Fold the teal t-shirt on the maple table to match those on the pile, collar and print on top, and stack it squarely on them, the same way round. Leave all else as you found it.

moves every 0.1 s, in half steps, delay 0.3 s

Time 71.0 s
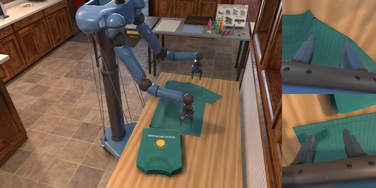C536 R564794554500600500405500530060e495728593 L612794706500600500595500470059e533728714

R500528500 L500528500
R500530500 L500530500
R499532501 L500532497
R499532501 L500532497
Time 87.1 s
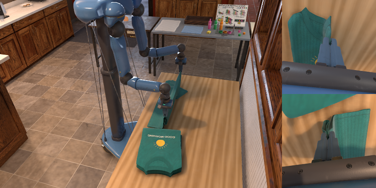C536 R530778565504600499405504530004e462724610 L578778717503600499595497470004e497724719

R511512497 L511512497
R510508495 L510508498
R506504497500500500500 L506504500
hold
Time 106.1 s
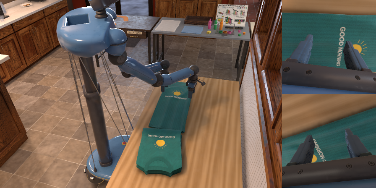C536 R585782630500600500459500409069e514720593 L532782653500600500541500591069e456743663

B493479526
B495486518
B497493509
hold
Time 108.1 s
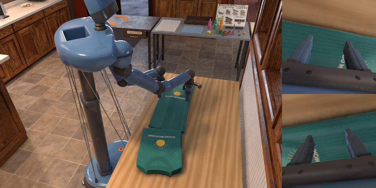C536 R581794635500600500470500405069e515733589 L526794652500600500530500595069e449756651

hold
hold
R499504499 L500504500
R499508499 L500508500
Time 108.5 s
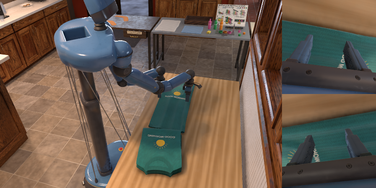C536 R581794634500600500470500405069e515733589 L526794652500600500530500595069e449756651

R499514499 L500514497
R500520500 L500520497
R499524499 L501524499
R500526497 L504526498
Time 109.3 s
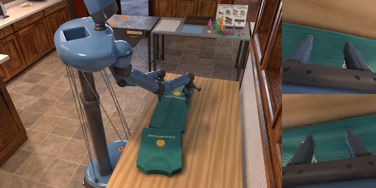C536 R581802634500600500470500405069e515732589 L527802651500600500530500595069e448756651

R500522497 L501522499
R500518497 L501518499
R499514499 L501512499
R499508499 L501508499
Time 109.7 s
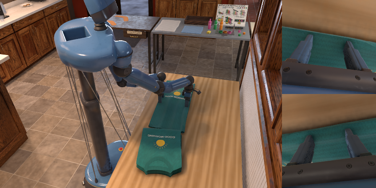C536 R580808633500600500469500405068e516731589 L527808651500600500531500595069e448756651

hold
R499508499
hold
hold
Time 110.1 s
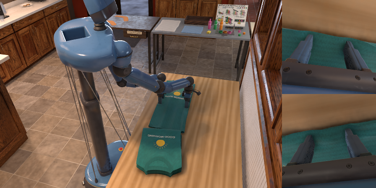C536 R580809633501600500469500405068e517731589 L527809651500600500531500595069e448756651

hold
hold
R499508499500500500497 L500504500500500500497
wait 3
R499506499501500501495 L500506500500500500495
hold
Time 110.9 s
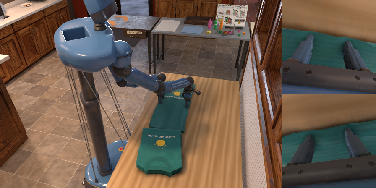C536 R580809633501600500469500405066e517731589 L527809650500600500531500595066e448756651

L500504500
R500506500500500500496 L500504500500500500496
hold
hold
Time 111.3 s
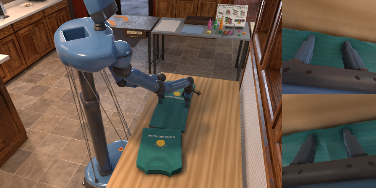C536 R580809633500600500469500405061e517731589 L527809650500600500531500595061e448756651

R499506501500500500496 L500506500499500501496
hold
hold
R499506499501500501496 L500504500501500501496
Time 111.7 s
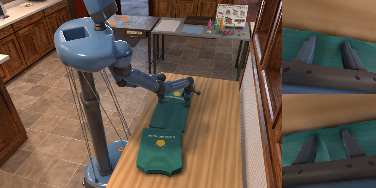C536 R580809633501600500469500405053e517731589 L527809650500600500531500595053e448756651

hold
hold
R500506500499500501496 L499504501500500500495
hold
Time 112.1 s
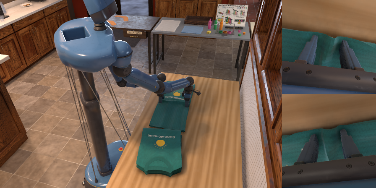C536 R580809633500600500469500405049e516731589 L527809650500600500531500595050e448756651

R500506500500500500500
hold
hold
R499506499500500500495 L500506500500500500496
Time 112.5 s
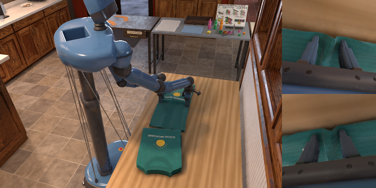C536 R580809633500600500469500405046e517731589 L527809650500600500531500595045e448756651

hold
hold
R499506501500500500496 L499504501499500501496
hold
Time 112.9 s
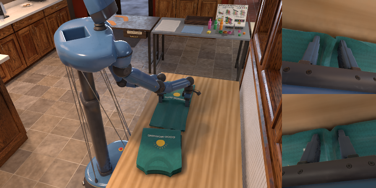C536 R580809633500600500469500405041e517731589 L527809650501600500531500595041e448756651

hold
R499506499500500500496 L500504500501500501496
hold
hold
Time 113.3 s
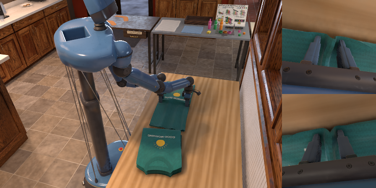C536 R580809633500600500469500405037e517731589 L527809650500600500531500595037e448756651

R499506499501500501495 L500504500500500500495
hold
hold
R500506500499500501496 L499506501500500500496
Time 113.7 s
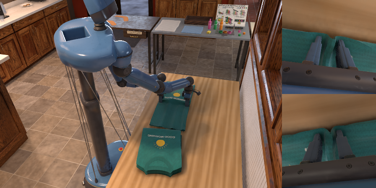C536 R580809633501600500469500405029e516731589 L527809650500600500531500595029e448756651

hold
hold
hold
R499506499500500500496 L499504501499500501496
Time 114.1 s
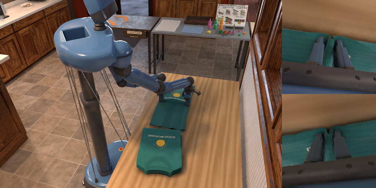C536 R580809633500600500469500405025e517731589 L527809650501600500531499595025e447756651

hold
hold
hold
R499506499500500500495 L500506500501500501495
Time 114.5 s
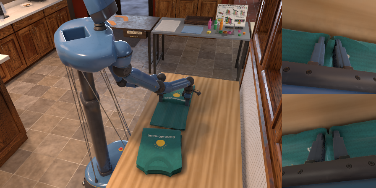C536 R580809633500600500469500405022e517731589 L527809650500600500531500595022e448756651

hold
hold
hold
R500506500499500501496 L499504501500500500496
hold
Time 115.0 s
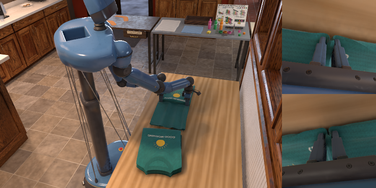C536 R580809633500600500469501405017e517731589 L527809650500600500531500595017e448756651

hold
R499506499
R499506499500500500493 L499506499499500501493
R499506499500500500493 L499506499499500501493
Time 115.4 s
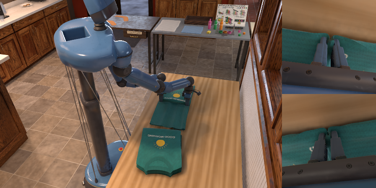C536 R580809633500600500469500405014e517731589 L527809650501600500531499595014e448756651

hold
hold
hold
hold
hold
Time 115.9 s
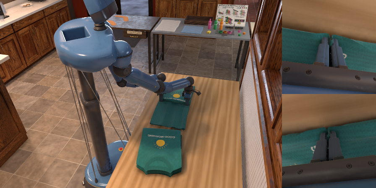C536 R580809633500600500469500405008e517731589 L527809650501600500531500595009e448756651

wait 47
R499504499 L499502501
R499494499e500490500 L499494501e500488500
R499480499e500474500 L500480500e500474500
R500466500e500462500 L500464500e500462500
R497454500e499462499 L499452499e500460500
R497448500e496464499 L499450499e500460500
R499454499e499462499 L499456499e500460500
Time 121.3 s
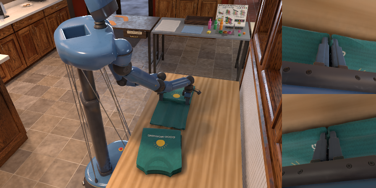C536 R581805633500600500469500405008e517726589 L528805651500600500531500595009e448751651

R500458500e500460500 L500458500e500460500
R500460500e500460500 L500460500e500460500
R500460500e500460500 L500460500e500460500
R500460500e500458500 L500460500e500460500
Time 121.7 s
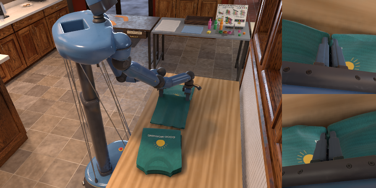C536 R580794633500600500469500405008e516718589 L527794650500600500531500595009e448742651

R500458500e500460500 L500460500e500460500
R500460500e500460500 L499462501e500460500
R500462500e500460500 L497460500e500460500
R500462500e500460500 L499460499e500460500
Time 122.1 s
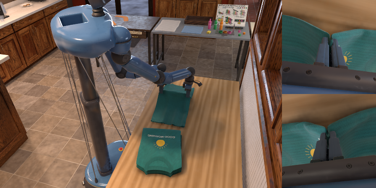C536 R580785633500600500469500405008e516709589 L528785650500600500531500595009e448733651

R500464500e500460500 L500464500e500460500
R500472500e503456503 L500474500e500460500
R500484500e503470503 L500486500e500474500
hold
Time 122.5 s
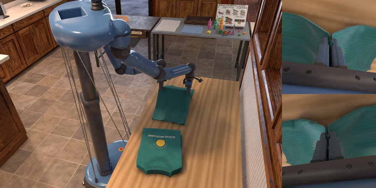C536 R580777633500600500469500405008e516700589 L527777650500600500531500595009e448724651

hold
hold
hold
hold
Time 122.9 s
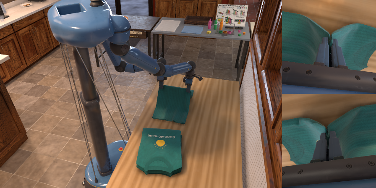C536 R580775633500600500469500405008e517696589 L527775650500600500531500595009e448721651

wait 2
L499498499
R497494500 L499492499500502500500
R497486500 L497486500
R499480499 L500480500501500499500
R500476500 L500478500
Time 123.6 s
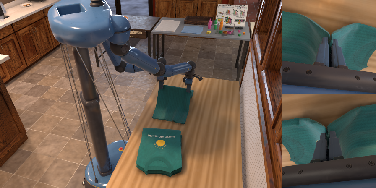C536 R580775633500600500469500405008e516696589 L527775650500600500531500595009e447721651

R500474500 L499474499
R500472500 L500472500501500499500
R500470500 L500468500501500496500
R499468499 L500468500501500496500
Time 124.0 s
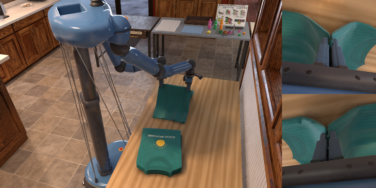C536 R580771633500600500469500405008e515698588 L527771650501600500531499595009e447721651

R497464500 L497466500501500496500
R500462500 L499464499501500496500
R500462500 L500464500503500494500
R500464500 L500462500504500490500
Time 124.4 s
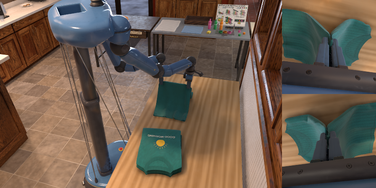C536 R580764633500600500469500405008e514699588 L527764650503600501531498595009e447721651

R500464500500500497500 L500464500504500487500
R500462500501500496500 L500464500504500487500
R497464500 L499464501504500487500
R499466499500500497500 L497466500504500487500
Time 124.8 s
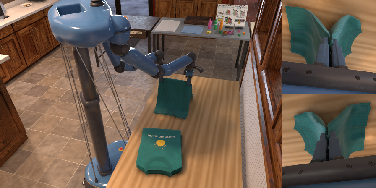C536 R580756633500600500469500405008e514699588 L527756650510599503531494595009e445722650

R500468500501500496500 L499466499504500487500
R500470500501500496500 L501468499504500490500
R500470500501500496500 L500472500504500490500
R499472499501500496500 L500474500502500491500
